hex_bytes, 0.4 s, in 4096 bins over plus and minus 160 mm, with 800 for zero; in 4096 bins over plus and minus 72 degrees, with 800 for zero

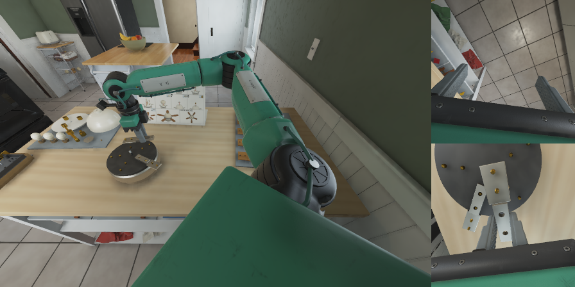R -293 397 431, 0 100 -1, -13 1 99, 21. L -614 204 -216, 0 100 0, -58 0 -82, 110. Base. Head -55 45. Camera 570, 0 71 71, 100 0 0

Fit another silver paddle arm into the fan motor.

D2A73F85B7FA7EF7C5FFF7FF809804800800800000800800800800800
